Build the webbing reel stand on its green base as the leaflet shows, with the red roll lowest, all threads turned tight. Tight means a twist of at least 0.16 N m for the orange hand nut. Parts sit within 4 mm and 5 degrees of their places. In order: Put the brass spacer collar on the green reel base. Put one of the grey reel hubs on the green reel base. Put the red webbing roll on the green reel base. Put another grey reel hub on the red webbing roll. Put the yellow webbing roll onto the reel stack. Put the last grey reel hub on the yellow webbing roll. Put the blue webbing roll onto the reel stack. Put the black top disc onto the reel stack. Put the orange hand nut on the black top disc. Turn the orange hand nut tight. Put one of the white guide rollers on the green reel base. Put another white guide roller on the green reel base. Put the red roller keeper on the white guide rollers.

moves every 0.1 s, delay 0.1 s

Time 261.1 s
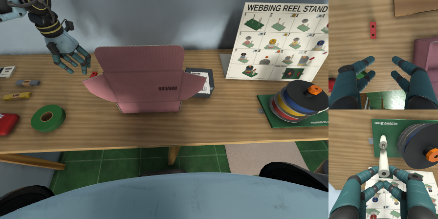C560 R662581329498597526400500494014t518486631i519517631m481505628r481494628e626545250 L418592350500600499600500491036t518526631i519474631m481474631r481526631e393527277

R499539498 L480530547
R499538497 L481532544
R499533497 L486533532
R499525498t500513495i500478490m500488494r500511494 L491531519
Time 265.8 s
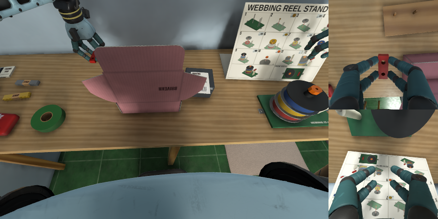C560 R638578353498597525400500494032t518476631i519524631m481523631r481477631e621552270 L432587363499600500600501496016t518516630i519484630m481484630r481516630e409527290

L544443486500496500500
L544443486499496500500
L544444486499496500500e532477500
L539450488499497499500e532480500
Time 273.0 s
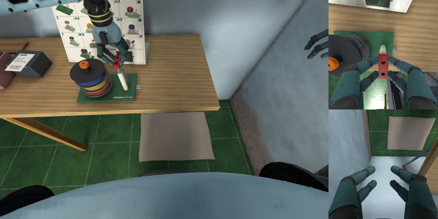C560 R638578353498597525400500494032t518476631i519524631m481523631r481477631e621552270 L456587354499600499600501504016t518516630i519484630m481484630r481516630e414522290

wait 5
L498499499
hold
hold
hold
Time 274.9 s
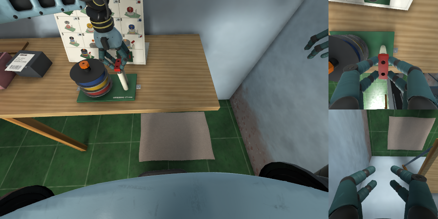C560 R638578354498597525400500494032t518476631i519524631m481523631r481477631e621552270 L455591354500600499600500503016t518516630i519484630m481484630r481516630e413524290

L499507499
L499507499
L499507499
L499505499t500493498i500511496m500512496r500489496
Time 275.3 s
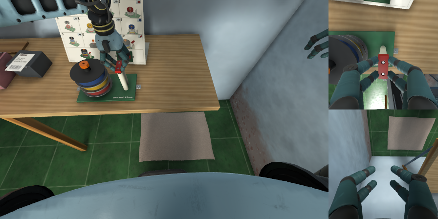C560 R638578354498597525400500494032t518476631i519524631m481523631r481477631e621552270 L455593354500600499600500503016t518516630i519484630m481484630r481516630e413525291

Lt500501500i500501500m500501500r500501500
Lt500502500i500498500m500498500r500502500
Lt500504500i500496500m500496500r500504500
Lt500505500i500494500m500494500r500505500
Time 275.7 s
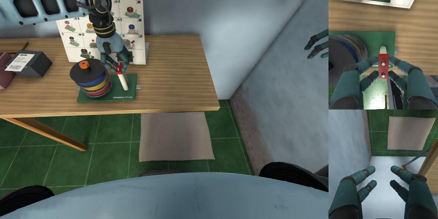C560 R638578353498597525400500494032t518476631i519524631m481523631r481477631e621552270 L455595354500600499600500503019t518518631i519482631m481483631r481518631e413525291

Lt500506500i500494500m500494500r500505500
Lt500504500
hold
hold
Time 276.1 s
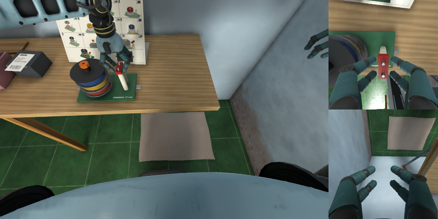C560 R638578354498597525400500494032t518476631i519524631m481523631r481477631e621552270 L455595354500600499600500503031t518524631i519477631m481477631r481523631e413525291

hold
L498485498
L495470497
L485455495
L473447492
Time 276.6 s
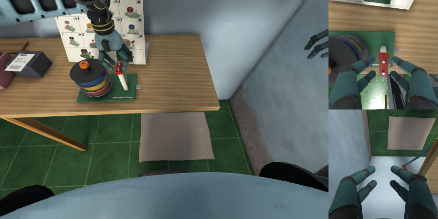C560 R638578353498597525400500494032t518476631i519524631m481523631r481477631e621552270 L455591354500600499600500503033t518524631i519476631m481476631r481524631e413524290

L463445489e483480479
L456445487500500500500
L453446486
L453448486
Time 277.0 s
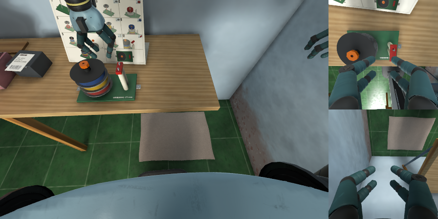C560 R638578353498597525400500494032t518476631i519524631m481523631r481477631e621552270 L445574351500600500600500503033t518524631i519476631m481476631r481524631e407517284

L458454487
L465462489
L477475493
L488487496
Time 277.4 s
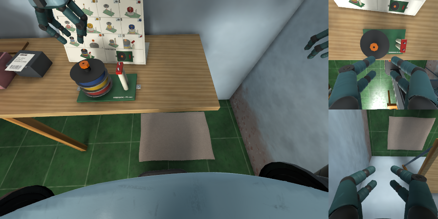C560 R638578354498597525400500494032t518476631i519524631m481523631r481477631e621552270 L431558347501600500600499503033t518524631i519476631m481476631r481524631e401514277

hold
hold
hold
hold
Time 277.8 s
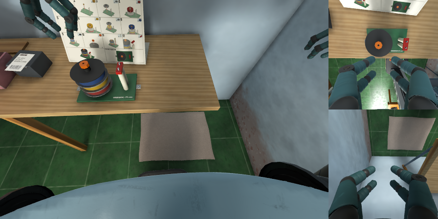C560 R638578354498597525400500494032t518476631i519524631m481523631r481477631e621552270 L428555347500600500600500503033t518524631i519476631m481476631r481524631e401513276

hold
hold
hold
hold
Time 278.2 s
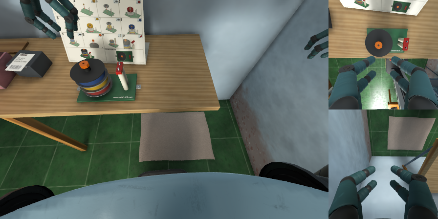C560 R638578354498597525400500494032t518476631i519524631m481523631r481477631e621552270 L428555347500600500600500503033t518524631i519476631m481476631r481524631e401513276

hold
hold
hold
hold
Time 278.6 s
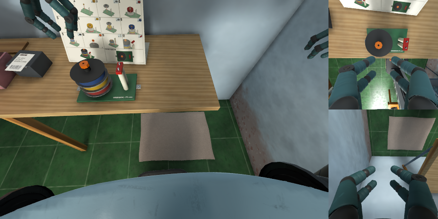C560 R638578354498597525400500494032t518476631i519524631m481523631r481477631e621552270 L428555347500600500600500503033t518524631i519476631m481476631r481524631e401513276

done
